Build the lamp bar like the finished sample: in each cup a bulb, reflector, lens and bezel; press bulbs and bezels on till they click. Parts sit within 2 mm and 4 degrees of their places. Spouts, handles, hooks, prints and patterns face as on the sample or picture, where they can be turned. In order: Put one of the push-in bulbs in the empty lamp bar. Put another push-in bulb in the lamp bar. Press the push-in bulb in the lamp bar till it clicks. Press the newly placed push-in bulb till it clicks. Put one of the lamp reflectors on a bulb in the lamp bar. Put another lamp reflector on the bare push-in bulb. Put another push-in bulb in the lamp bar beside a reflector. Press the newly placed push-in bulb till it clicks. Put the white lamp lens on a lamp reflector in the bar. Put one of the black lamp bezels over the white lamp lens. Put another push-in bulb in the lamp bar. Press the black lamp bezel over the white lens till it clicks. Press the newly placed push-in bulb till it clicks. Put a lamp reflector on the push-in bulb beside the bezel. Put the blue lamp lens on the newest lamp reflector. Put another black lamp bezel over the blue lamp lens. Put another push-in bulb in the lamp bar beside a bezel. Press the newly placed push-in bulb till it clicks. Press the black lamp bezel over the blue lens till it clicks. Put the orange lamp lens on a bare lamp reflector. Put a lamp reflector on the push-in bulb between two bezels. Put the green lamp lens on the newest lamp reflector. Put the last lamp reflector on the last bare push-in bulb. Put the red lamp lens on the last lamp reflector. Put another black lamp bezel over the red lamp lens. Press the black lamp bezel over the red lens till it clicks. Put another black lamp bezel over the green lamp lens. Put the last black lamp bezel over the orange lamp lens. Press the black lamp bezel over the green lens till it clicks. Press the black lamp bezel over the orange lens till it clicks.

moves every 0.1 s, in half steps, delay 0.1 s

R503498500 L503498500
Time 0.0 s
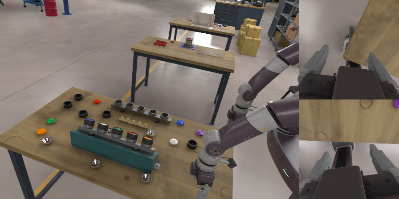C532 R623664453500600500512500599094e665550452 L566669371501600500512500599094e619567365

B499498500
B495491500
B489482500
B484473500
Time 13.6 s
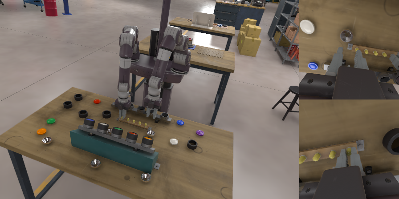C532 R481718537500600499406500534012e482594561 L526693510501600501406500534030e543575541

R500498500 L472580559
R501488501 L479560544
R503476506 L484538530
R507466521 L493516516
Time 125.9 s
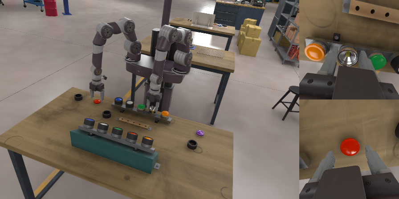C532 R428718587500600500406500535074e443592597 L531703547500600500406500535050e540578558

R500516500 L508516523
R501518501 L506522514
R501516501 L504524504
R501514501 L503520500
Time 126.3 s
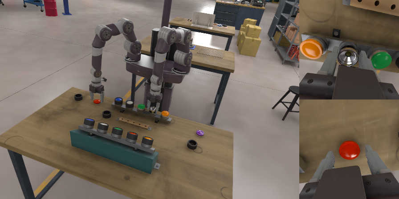C532 R428722587500600500406500535074e441595596 L532707550500600500406500534050e539580558

R504508501 L501514501
L501508501
R501498501
hold
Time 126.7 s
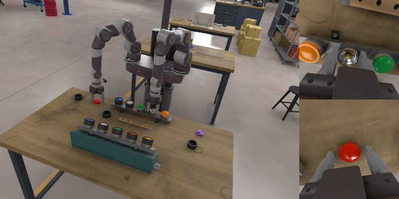C532 R428723587500600500406500535074e440597596 L532710550500600500406500534050e538583557

L504500501
R503498500500500500460 L504500501500500500511
R503498500500500500460
R504498501500500500460
R503498503500500500460
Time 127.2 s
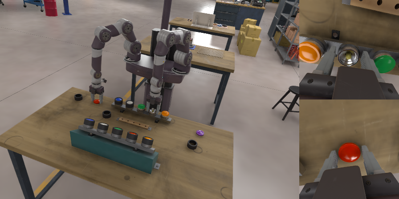C532 R428723587500600500406500535051e440597596 L532711550500600500406500534061e538584557

R501498501500500500490
R501498501500500500490
R501498501499500501490
hold
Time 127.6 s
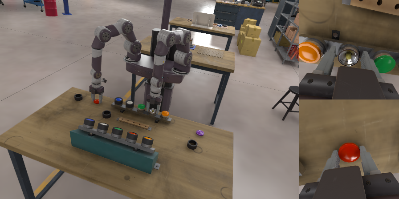C532 R428723587500600500406500535050e440598596 L532710550500600500406500534061e538584557

R503498500500500500500
hold
hold
hold
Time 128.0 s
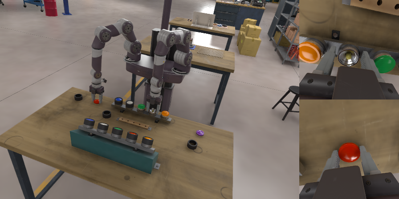C532 R428723587500600500406500535050e440598596 L532710550500600500406500534061e538584557

R504486501 L501486501e510488513
R510472499 L504470499e525478523
R533454490 L517456489e541464521
R555442479 L534450472e552464510
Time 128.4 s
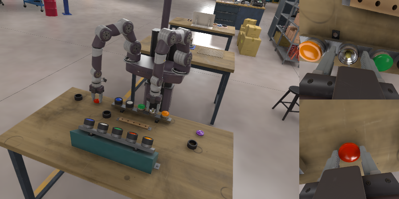C532 R429721587500600500406500535050e442595596 L532708550500600500406500534061e541581559

R575438471 L555464448
R586440465 L572488428500500500521
R591446461 L579502418
R593452461 L582510418
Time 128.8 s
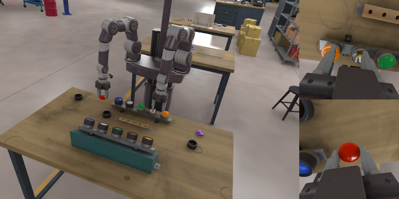C532 R442709581499600500406499535050e454583593 L542701540499600500406499534070e552576557

R598462459 L582514421
R601472459 L581518422
R603484459 L582518421
R605492458 L582520421499500496500
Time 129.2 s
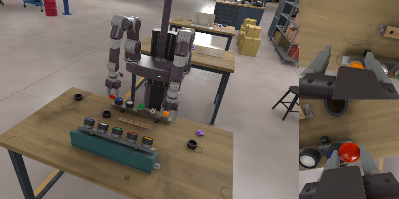C532 R462701573499600500406499535050e470576589 L558703524499600501406498534082e564580547

R603496456 L581520420
R603498456 L579520421
R605498458 L579518424
R605498458 L578520425
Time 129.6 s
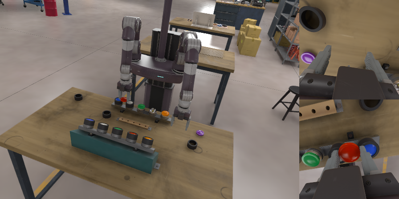C532 R483700564499600500406499535050e485576585 L574708507499600501406499534082e575588538

R603500459 L574522430
R602500458 L567522437
R602502458e558524490 L547520453e523528483
R602504458 L527518473
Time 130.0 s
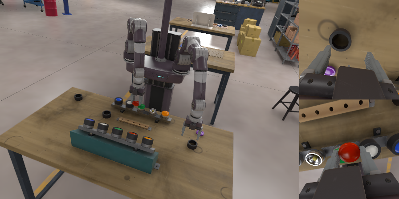C532 R504700555499600500406499535050e499578581 L589712492499600501406499535082e584597531

R596508461 L510512490
R586510465 L503502497
R562512475
R540510483
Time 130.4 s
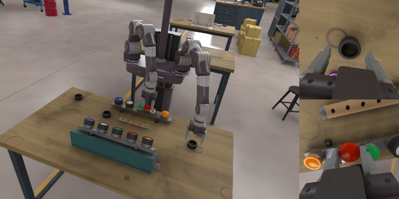C532 R524702546499600500406499535050e510584579 L593715488500600500406500534082e586601529

R518506493
R506502500
hold
L500498503
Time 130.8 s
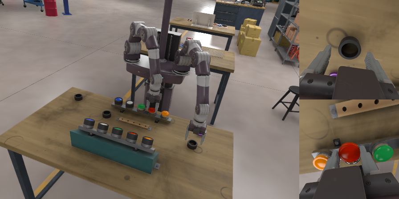C532 R529703544500600500406500535050e513586578 L593715488500600500406500534082e586601529

hold
hold
R497498503 L497498503
hold
L497496503
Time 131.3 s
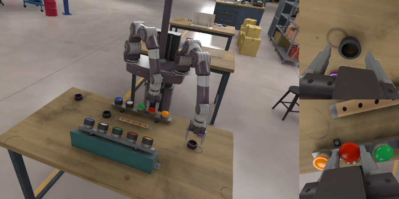C532 R529703544500600500406500535050e513586578 L593715488500600500406500534082e586601529

hold
hold
hold
R501500513 L499504504
R506502523 L499508504
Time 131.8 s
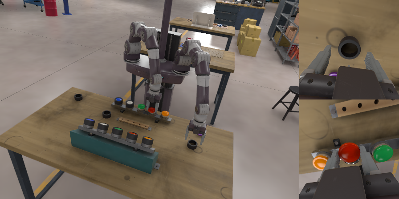C532 R529703544500600500406500535050e513586578 L593715488500600500406500534082e586601529

R510504533 L499510507
R511506537 L500510506
R510508533 L499510504
R506512523 L499510501
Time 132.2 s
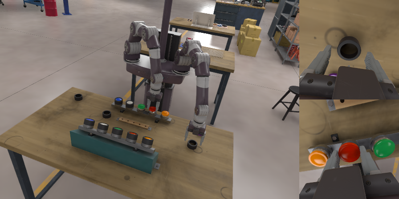C532 R531704549500600500406500535050e515586580 L593717489500600500406500534082e586602528

R501514510 L499510501
R500514503 L499510501
R499510501 L499506501
hold
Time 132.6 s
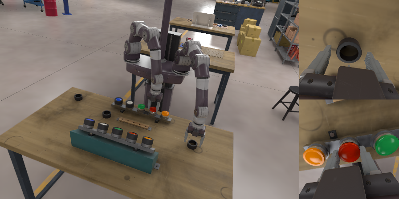C532 R532708552500600500406500535050e516588580 L593720489500600500406500534082e586604528

R500500503
hold
R499500501500500500511 L500498503500500500460
L499498501500500500460
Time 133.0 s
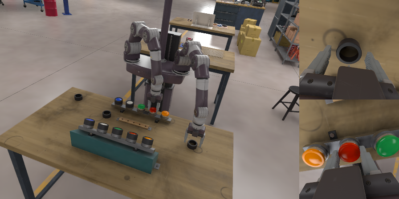C532 R532708552500600500406500535050e516588580 L593720489500600500406500534082e586605528

L499498501500500500460
L499496501500500500490
R499498504 L500496503500500500490
L500498503500500500490
hold
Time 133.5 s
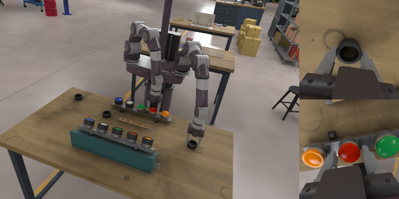C532 R532708552500600500406500535061e516588579 L593720489500600500406500534058e586605528

hold
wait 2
R499484501 L494484506
R494472503 L487472513
R472468511 L466462531
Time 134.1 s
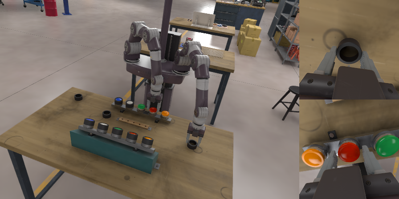C532 R532707552500600500406500535061e516588580 L593720489500600500406500534058e586604528

R443472520 L442460552
R414478527 L423462568
R394486532e441470503 L416464575
R388492532 L415468576
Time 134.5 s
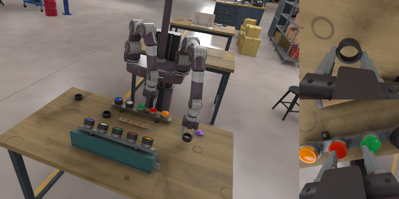C532 R522702555500600500406500535061e509581583 L582712498500600500406501534058e579594533

R388494532 L414470575
R385494535 L414472578
R385492535 L414466578500500503500
R387494534 L414468578
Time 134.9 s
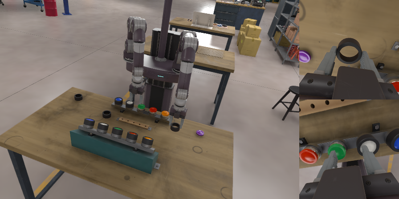C532 R498700561501600500406501535061e495576583 L565706513501600500406501534058e568584540

R387492534 L412472579
R387492534 L411476578
R387494534 L412480579
R392494531 L416486575
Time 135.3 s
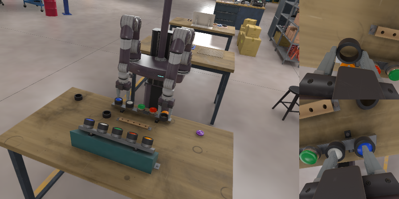C532 R475699568501600500406501535061e479574587 L547700528501600499406501534058e556576551

R402494529 L422490569
R426494522 L442494552
R452496514 L465496535
R479498507 L483498517
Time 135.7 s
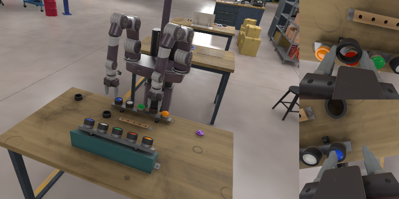C532 R456698573501600500406501535061e466574591 L532698541501600499406501535058e545574560

R494498503
hold
hold
hold
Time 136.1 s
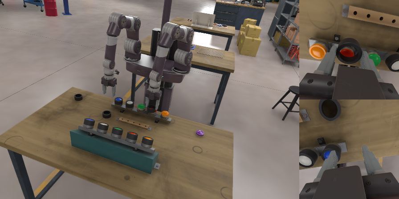C532 R453698574500600500406500535061e464574592 L529698543500600500406500534058e544574561

hold
hold
hold
R490502507500500500521 L507500513
R473508513 L513502527
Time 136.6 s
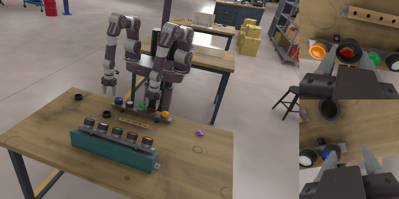C532 R452698574500600500406500535061e464574592 L529698543500600500406500534058e544574561

R443516522 L517504540
R418522531 L518506544
R401526536 L514514537
R394528538 L510522524
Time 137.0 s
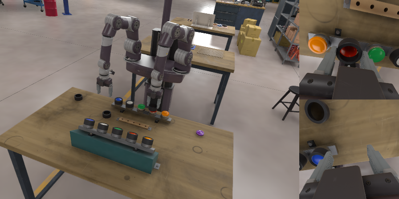C532 R442701578501600500406501535082e456577594 L532699550500600499406500535058e544574563

R390528536 L506528511
R391528538 L503528503
R391528538 L501528501
R392528539500500503500 L501524501
